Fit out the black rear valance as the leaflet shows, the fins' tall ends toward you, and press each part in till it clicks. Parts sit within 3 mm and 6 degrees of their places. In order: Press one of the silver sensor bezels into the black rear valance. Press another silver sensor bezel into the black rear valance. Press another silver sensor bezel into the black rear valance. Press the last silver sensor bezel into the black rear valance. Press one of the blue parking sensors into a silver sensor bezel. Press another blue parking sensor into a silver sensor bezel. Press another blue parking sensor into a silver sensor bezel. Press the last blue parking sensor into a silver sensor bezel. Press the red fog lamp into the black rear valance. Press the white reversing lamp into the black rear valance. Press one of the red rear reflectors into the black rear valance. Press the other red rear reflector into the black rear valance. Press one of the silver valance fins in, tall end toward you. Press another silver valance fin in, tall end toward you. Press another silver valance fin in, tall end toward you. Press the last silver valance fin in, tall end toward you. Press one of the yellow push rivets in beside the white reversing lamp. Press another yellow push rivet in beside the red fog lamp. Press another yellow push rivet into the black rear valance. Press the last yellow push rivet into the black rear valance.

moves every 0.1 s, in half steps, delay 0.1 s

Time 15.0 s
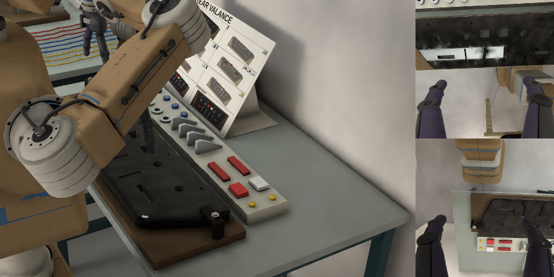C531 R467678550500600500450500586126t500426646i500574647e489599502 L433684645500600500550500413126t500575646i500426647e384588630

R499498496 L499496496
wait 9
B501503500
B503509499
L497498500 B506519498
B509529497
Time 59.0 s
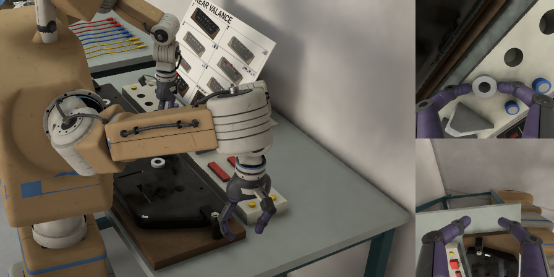C531 R526717516500600500407500463045t500468646i500530646e515624469 L476754691500600500526500597036t500526630i500473630e431651688

Lt500500499i500503499
Lt500497498i500506498
Li500507498
Lt500495498i500507498
Lt500496499i500505499
Lt500497500i500503500
L499494498t500498500i500502500
L498484497
L498470497i500503499
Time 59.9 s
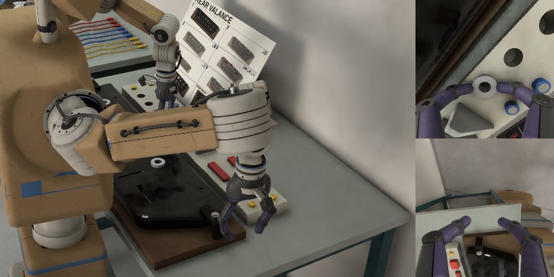C531 R526717516500600500407500463045t500468646i500530646e514624469 L475754691500600500526500597034t500526630i500475631e431651688

L500446493
L501430482503500500500
L506436451504500499500
L509452421504500499500t500497499i500504498
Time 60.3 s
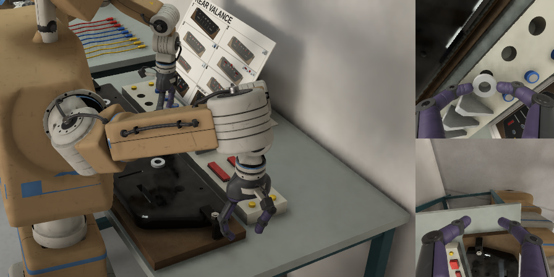C531 R526717516500600500407500463045t500468646i500530646e514624469 L476744689501600501526499597034t500526630i500475631e429646689

L512474402504500499500i500505498e536484481
L513490393504500499500i500506498e551492472
L514498391504500499500t500496498e563494461
L512498394504500499500i500507497e564498458
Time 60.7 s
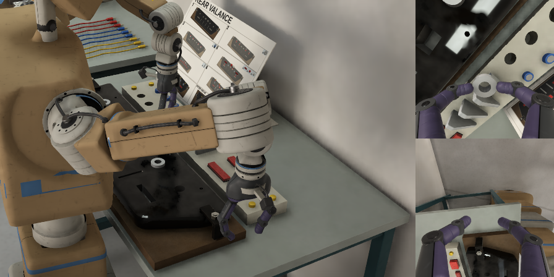C531 R526717516500600500407500463045t500468646i500530646e515623469 L478738671502600505526495596034t500526630i500475630e434642686

L510496393504500499500i500506498
L512496392504500499500i500507497
L512500394504500499500
L513498393504500499500i500506498
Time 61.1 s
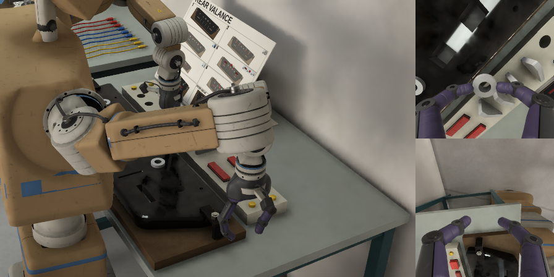C531 R526717516500600500407500463045t500468646i500530646e515623469 L481738649502600509526491596033t500525630i500476630e448642676

L512498394504500499500t500497499i500505499e566494414
L512498392503500498500t500498499i500502499e562486402
L513496396503500498500i500502499e552490399
L513496396506500498500e546510404
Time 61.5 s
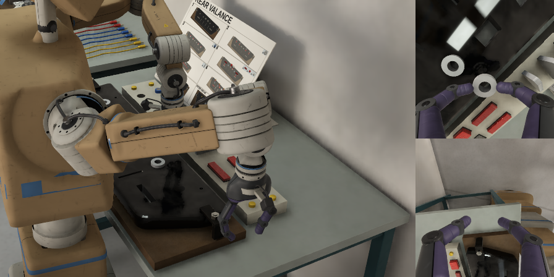C531 R526717516500600500407500463045t500468646i500530646e515624469 L485739627503599513525487596034t500526630i500475630e462641658

L511498397t500498500i500503499
L511500397503500498500
L510504403503500498500
L509508411503500498500
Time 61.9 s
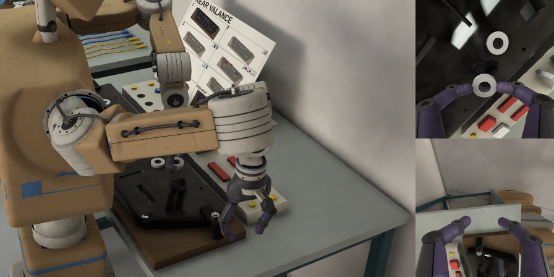C531 R526717516500600500407500463045t500468646i500530646e515623469 L488739606504599516525483595034t500526630i500475630e470643637

L505516439503500498500
L502522469
L499516488
L499504498
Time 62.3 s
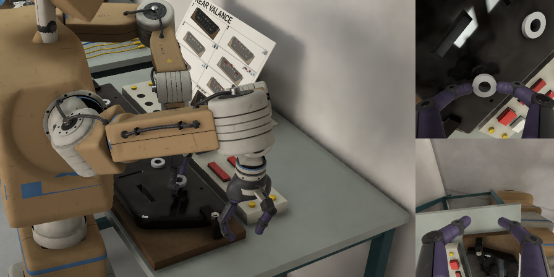C531 R526717516500600500407500463045t500468646i500530646e515623469 L490743592505598519525481595034t500526630i500475630e472648622

hold
hold
hold
hold
L495498504
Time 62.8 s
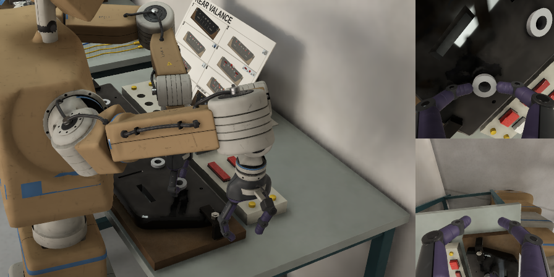C531 R526717516500600500407500463045t500468646i500530646e515623469 L490743591505598518525481595034t500526630i500475630e472648622

hold
L495498504
hold
hold
hold
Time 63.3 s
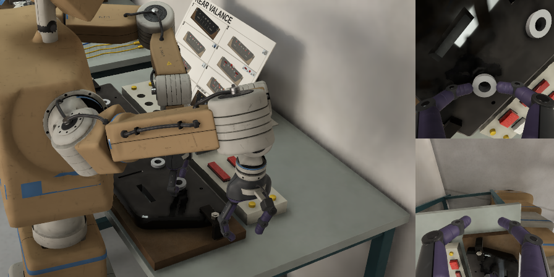C531 R526717516500600500407500463045t500468646i500530646e515623469 L489743592505598518525481595034t500526630i500475630e472648622

L501500504502500499500
L502502506
L501504504
L497504502
L496502498e502518499
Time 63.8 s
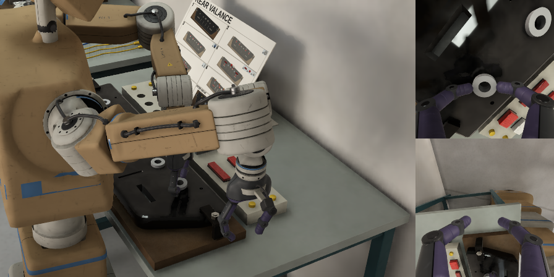C531 R526717516500600500407500463045t500468646i500530646e515623469 L490744593505598519525480595034t500526630i500475630e472648622

L495500496
L496500498496500501500
L498500501490500503500e499498523
L499504506478500507500e497488550
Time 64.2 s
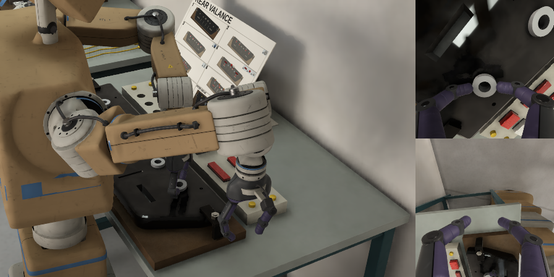C531 R526717516500600500407500463045t500468646i500530646e514624469 L490745592505598518525481595034t500526630i500475630e472651623

L499504508472500509500
L499500506479500505500t500498499e494494546
L497498502490500503500
L497496500
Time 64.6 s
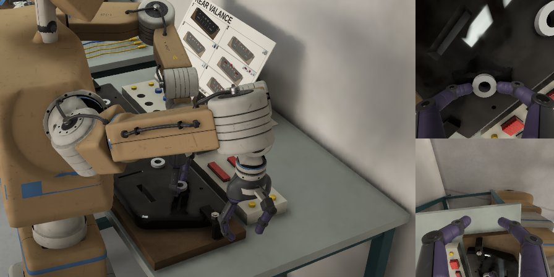C531 R526717516500600500407500463045t500468646i500530646e514624469 L490746593501600502526497597034t500526630i500475630e471649633

hold
hold
hold
Lt500499499i500502499
L497500502t500499500i500501500
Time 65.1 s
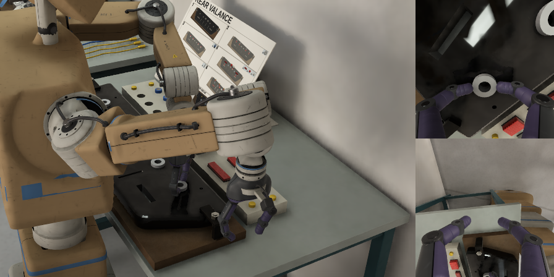C531 R526717516500600500407500463045t500468646i500530646e514624469 L490746592500600502525498597034t500526630i500475630e471649634

L496502501t500501500i500499500
L497502500t500503500i500497500
Lt500504500i500496500
hold
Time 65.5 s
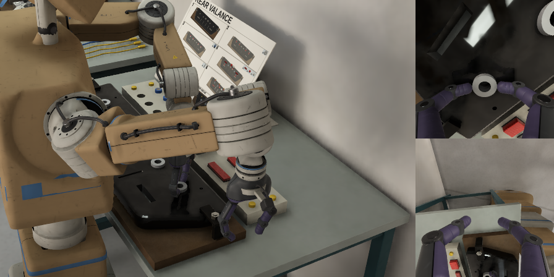C531 R526717516500600500407500463045t500468646i500530646e514624469 L490746592500600502525498597038t500528630i500473630e471649633

L497498502t500502500
L497496502
L497486502
L498476507t500494500i500505500
L497472532
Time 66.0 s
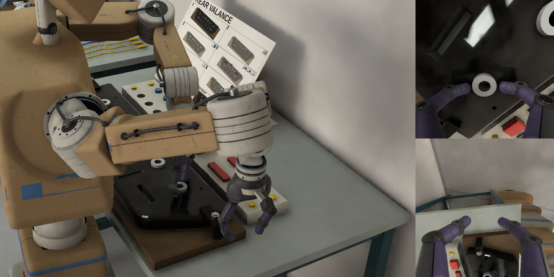C531 R526717516500600500407500463045t500468646i500530646e514624469 L490745592500600502525498597043t500530630i500470630e471649634

L497472564i500505500
L496482590t500499499i500502499
L497492604t500500499i500501500
L498498608i500503499e468488578
